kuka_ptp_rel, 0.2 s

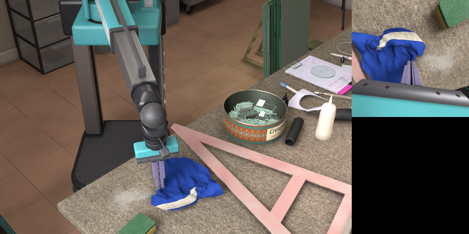R joints -18 82 255 2 -82 5, 778 245 793, -1 3 -100, 22 -97 -3, 2. Torso joints 651. Camera 1827 329 1817, -81 -2 -59, -2 100 -1

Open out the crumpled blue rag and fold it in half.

PTP_REL {A1 0.16, A2 0.09, A3 -0.1, A4 0.01, A5 -0.10, A6 -0.16}
GRIP(0.2)
